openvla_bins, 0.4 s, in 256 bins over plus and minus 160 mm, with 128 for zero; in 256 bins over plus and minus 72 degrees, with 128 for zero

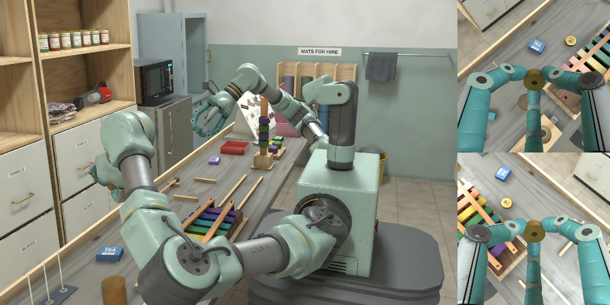R -96 -74 1442, -66 74 -11, -8 7 99, 20, tips 0 -18 146, 17 9 145, -15 9 146. L -256 71 990, -33 44 84, 63 -56 54, 21, tips 0 19 145, 16 -9 145, -16 -9 145. Base. Camera 665, -1 -95 -30

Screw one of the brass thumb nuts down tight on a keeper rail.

128 128 128 128 128 128 9 128 128 128 128 128 128 128 128 128 130 131 131 130 123 117 10 128 128 128 128 128 128 128 128 128 128 128 128
